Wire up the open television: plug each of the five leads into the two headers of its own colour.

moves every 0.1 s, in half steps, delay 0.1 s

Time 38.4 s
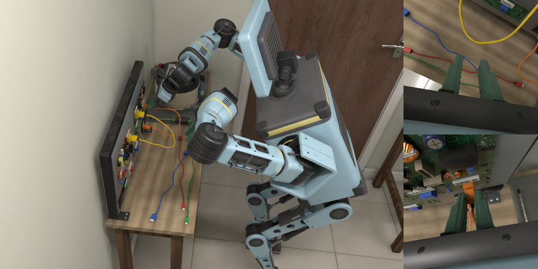C544 R464771569439579506509500600013e538717631 L503768520440580490483500599024e518708453

hold
hold
hold
R504492500501500498505 L499502497500500500505
R512482503 L500504493
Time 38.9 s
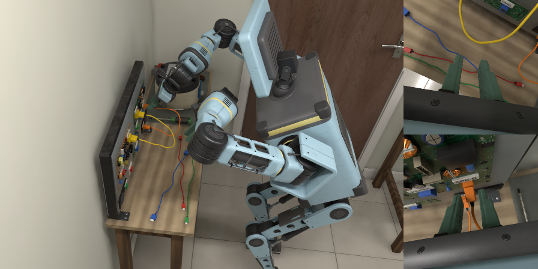C544 R465771569439579506509500600029e538717631 L503768520440580490483500599024e518708453

R532472502498502499500e515476510 L500508481501498498500
R557464501498504499500e524468518 L500514467501496498500
R570468502500512500500e522470514 L501518458500490500500
R570480502500524500500e512474500 L502516461500482500500
R567494503500534500500e501476484 L501514465498476499500
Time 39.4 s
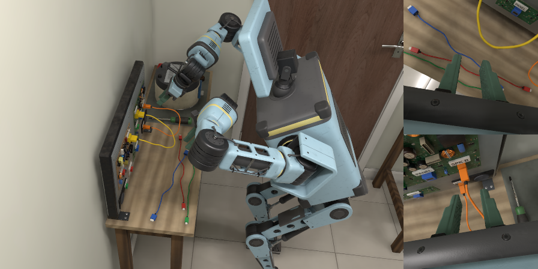C544 R477764570440579509515500599029e543711634 L504771513441580487478499598029e519709448

R564502501501538498500 L500514467498472499500
R564504501499538497500 L500512467500472500500
R565506499499538497500 L501512469500472500500
R564508501501538498500e491484470 L502512468500472500500
R562512500501538498500e490484467 L502514468500472500500e504494498
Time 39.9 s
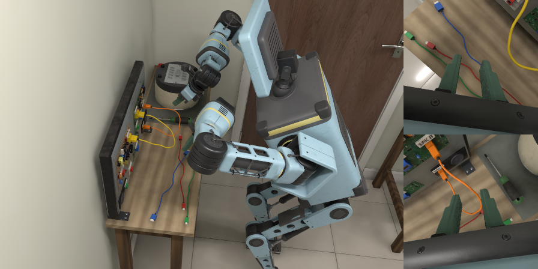C544 R495764571447580529548500588029e542706629 L504775504447580473454500589029e518711446

R561516501498538499500e489490469 L502514463499472502500e508480498
R557522504498538499500 L502512461499474502500e509482494
R551530506499538497500 L502514456500474500500e506496483
R544538509501540498500 L501518451499472497500
R532546509501536498500 L501518451498474499500
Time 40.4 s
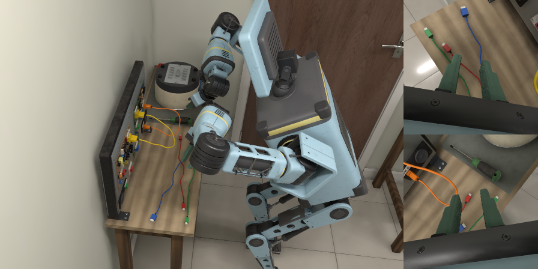C544 R510770572460580545575500566029e539704622 L504778494455580460433499575029e520709444

R517552506500530500500 L502518456500478500500
R507550500498520499500 L502514471500486500500
R499540494500510500500 L501510484500494500500
R497526493 L500506493500498500500
hold
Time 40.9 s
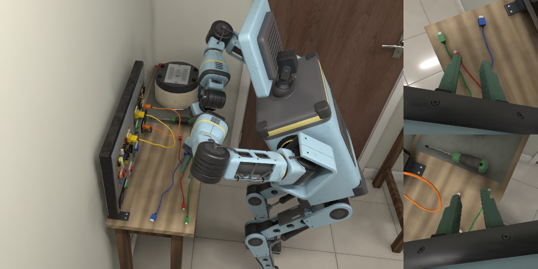C544 R513782572470580552587500550029e533711616 L505782485461580454424500565029e520712438

hold
hold
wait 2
B497504500
B492511501
L502500497 B487520501
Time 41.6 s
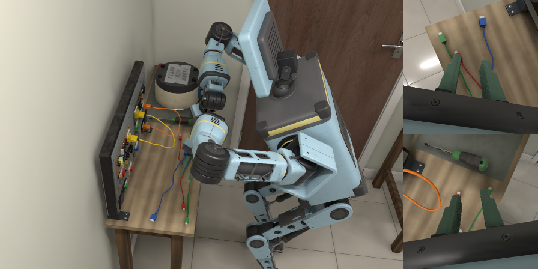C544 R513782571470580552587500550029e533712615 L505782484461580454424500564029e520713438

R503498495500500500500 B483527502
B480531502
B479531502
B480530501
B482527501
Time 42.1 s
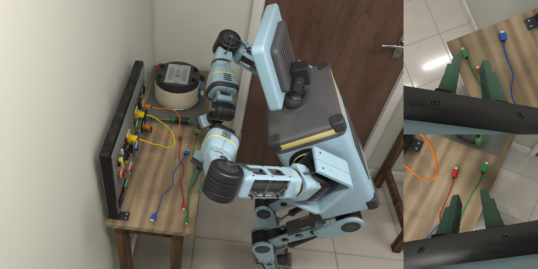C544 R521782554470580552586500551029e540712600 L514782467462580454423500564029e529713422

B486521501
B491514501
hold
hold
hold
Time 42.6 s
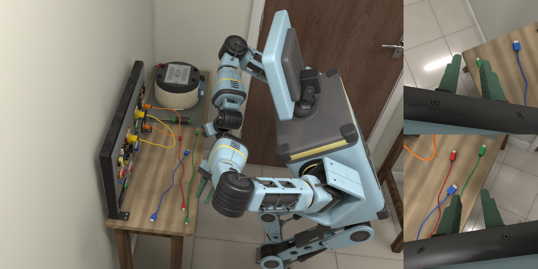C544 R526782545469580552586500551029e545712590 L519782458462580454423500564029e535713411

R493504503500502500503 L487504499 B500501500
R487508506500504500500 L473510494500498500500
R476516511500514500500 L453518491500492500500
R468524517500524500500 L437522495500486500500
R462528518500532500500 L422528499500480500500
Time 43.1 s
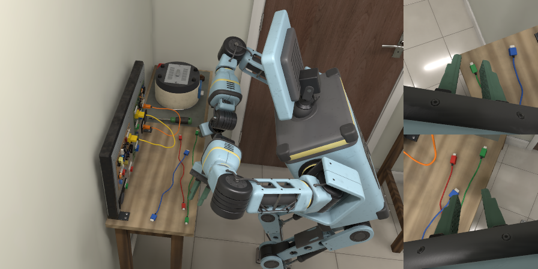C544 R522785547473580554590500544032e545714590 L511785457464580452420500561029e534714411

R459530512500536500500 L416532501500478500500
R460534510500536500500 L416536501500478500500
R460538510500536500500 L418538502500478500500
R464544508500538500500e485534471 L422544507500478500500e480534549
R467548503500538500500 L430550509501480503500
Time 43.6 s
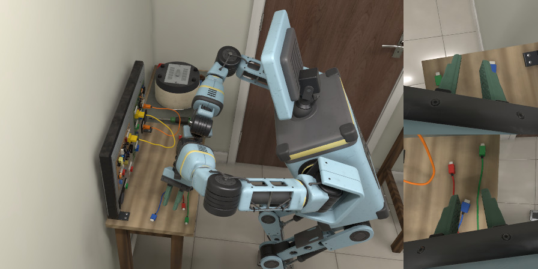C544 R511794550493580559599500513032e541723586 L489794457475580445410501543029e529723419

R474552495500532500500 L442554512501482503500
R482552491500524500500 L457552515500486500500
R489542488 L471542519500492500500
R494528484502504501500 L485528519
R498512489 L494514513
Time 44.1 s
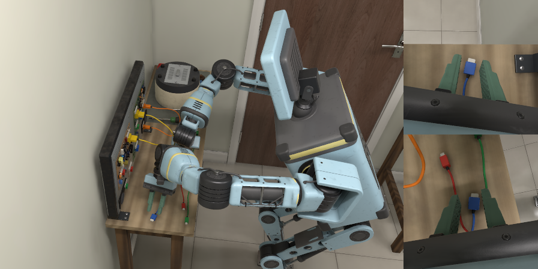C544 R506806548506580560600499490032e538733578 L477807461482580442405501531029e525734432

R499504494
hold
hold
R500506500497502501500 L500508500
R502514501497506501500 L500518500502502501500
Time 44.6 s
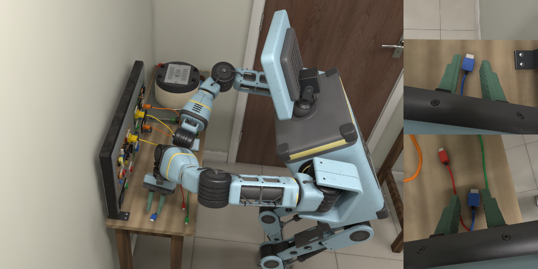C544 R505807547506580560599500490032e537735576 L476808462482580443405500531029e525735434

R501524503500508500500 L502528501
R500530500500508500500 L502530501
R500530500 L500528500
R500522500 L500520500
R500514500 L500512500
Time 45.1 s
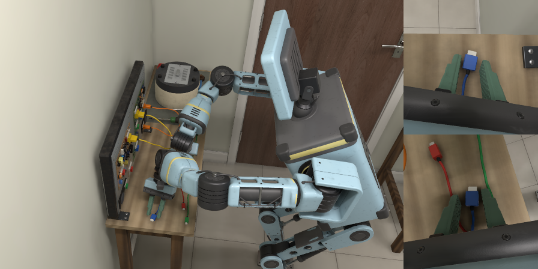C544 R505814547509580559599500484032e537739576 L476815462481580443405500532029e525739434

hold
R500502500
L500502500500502500471
hold
hold
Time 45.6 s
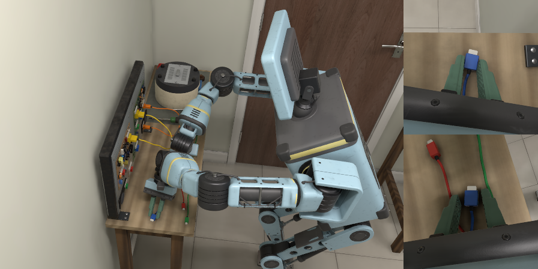C544 R506814547509580559599500485032e537740575 L477815462480580443405500533018e525740435

hold
R500502500500500500468
hold
hold
hold
hold
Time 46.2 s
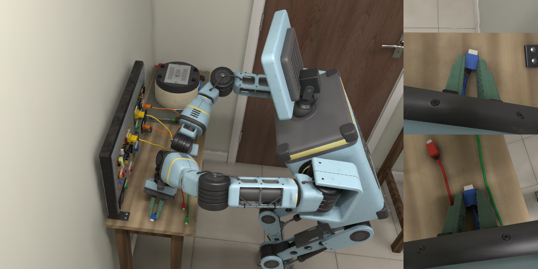C544 R506814547509580559599500484018e537740575 L477815462480580443405500533018e525740434

hold
R499488502e500486500 L498488499
R498472503e501474503 L498472499
R498454506500490500500 L498454503500508500500
R499446509500480500500 L502446508500516500500
R499448513500470500500 L500448514500524500500
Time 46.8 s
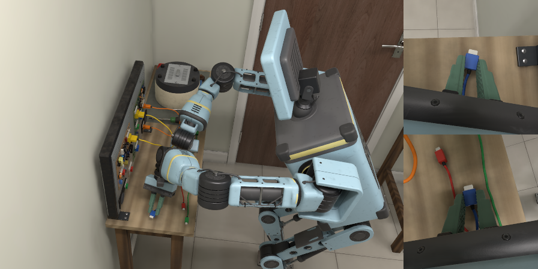C544 R505808548506580559599500489018e537735577 L476809463478580444407500536018e525736433

R499458516500464500500 L499460516499528502500
R498466518502462501500 L500468519499530502500
R499468521503462499500 L502470523498532499500
R499470523503462499500 L503472525498532499500
R498470522500462500500e520462539 L505476529500532500500
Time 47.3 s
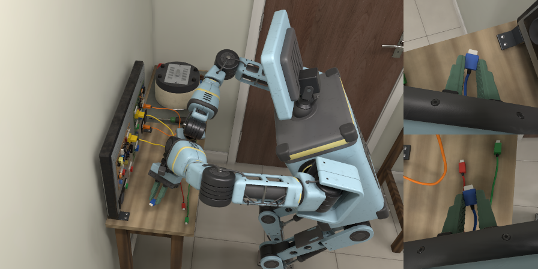C544 R505797553486580559597500523018e540726585 L477799468464579451420500560018e526728429

R495470518500462500500 L507478538499530502500
R495470511502462501500 L511480545499530502500
R496470507502462501500 L512484555500532500500e502482516
R495470504502460501500 L514488559500532500500e501484520
R492470502499460502500 L516490560500532500500e501486524
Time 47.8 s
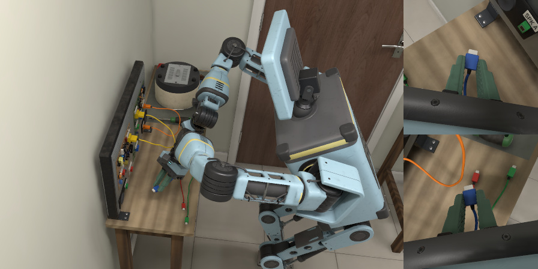C544 R504789556466579551583500555018e546717595 L479793480451579464441500581018e527723430

R492470502500462500500 L516492563500532500500
R488468500502462501500 L515492565502532501500
R486466496501462503500 L516494567502530501500
R483468496499462502500 L515496569499530502500
R481468497499462502500e529484533 L513498572499532502500
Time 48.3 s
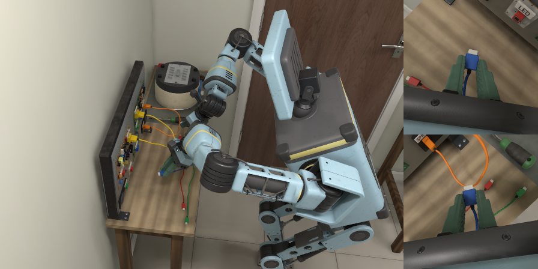C544 R501781556449578536558501581018e552712604 L483791497442579479466500594018e527720437

R476470496501462503500 L507498571500532500500
R472472496502462501500 L500500569502532501500
R466474494500460500500 L494502568502532501500
R458478494499462502500 L489506565500530500500
R445482493501466503500e508502513 L474508562500528500500
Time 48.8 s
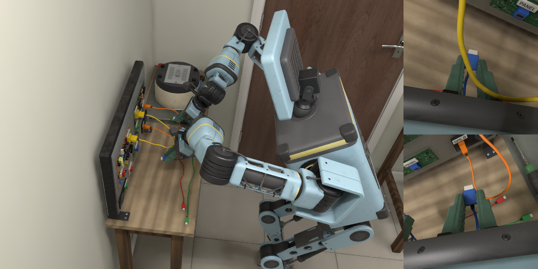C544 R494773555440578515526501597018e559710613 L484791516438578497495500600018e527722445

R431486493501470503500e495506497 L460514562502524501500
R414494492e478510479 L440520552502514501500
R411506495500494500500e466514464 L429522540
R431510496 L440518523
R458508499 L460512510
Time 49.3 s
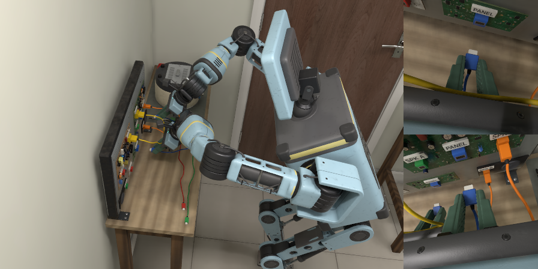C544 R473772553437578505508501600018e556712610 L470796529438578506509500600018e528729455

R481502500 L480504501
hold
R500502500
hold
hold
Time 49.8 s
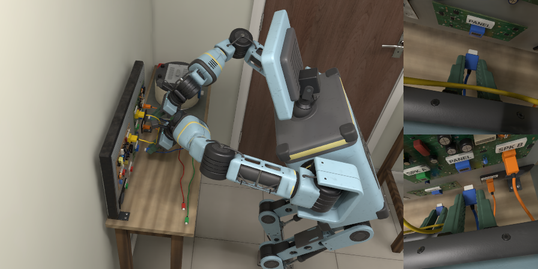C544 R470773553437578505508501600018e553714608 L467797530438578506509500600018e528732458

hold
hold
hold
R502500501
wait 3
R489496498 L489496502
R479492499 L481492504
R475492498 L478494505
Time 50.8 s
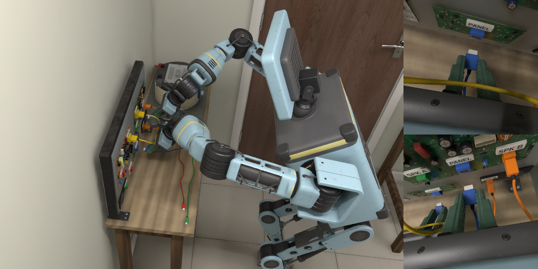C544 R468772553437578505509501600018e553714607 L465796530438578506509500600018e528732459

R477496499 L477496502
R483498501 L483498501501502498500
R487498501 L487500501
R487498501 L487500501500500500500
R483500501 L482498502
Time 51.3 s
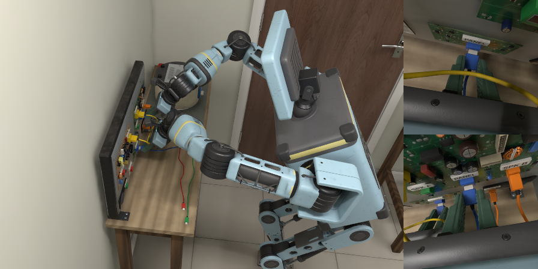C544 R464771553437578505509501600018e551715605 L461796531439579506510499600018e528733461

R475498503 L472498503
R466500504 L462500504
R467500503e493500488 L459500504
Re500494496 L471500505
R487500501 L486500503
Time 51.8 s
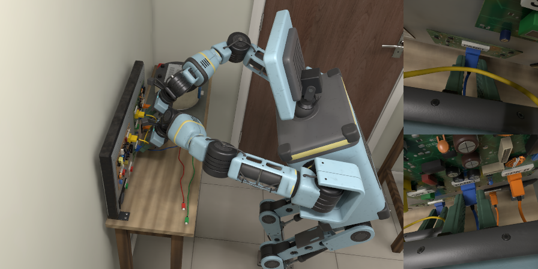C544 R462771553439579505509500600018e550716602 L459796531440580505509501600018e529735464

R500500500 L496500502
R504500500 L502500501
R507498500 L504500500
L504498500
R506498499
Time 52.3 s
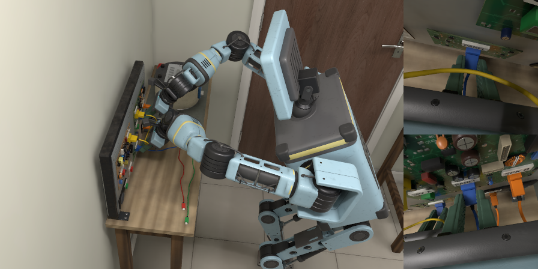C544 R462771553437578505509501600018e551715604 L459796531438578506509499600018e528734461

hold
hold
R507498500500500500511 L506498502500500500511
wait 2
L498500499
R504496500 L502496497
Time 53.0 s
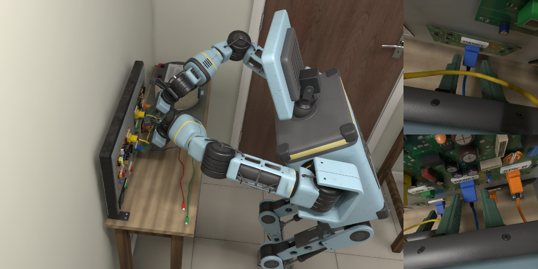C544 R463771553437577505509501600029e551715604 L460795531438578506510499600029e528734461

R513484501 L512484496
R530466505500502500500 L526466489500496500500
R547450512500508500500 L544450476498490499500
R556450517499516497500e530462520 L551448462498480499500
R558460521499524497500e526466515 L552460453498470499500
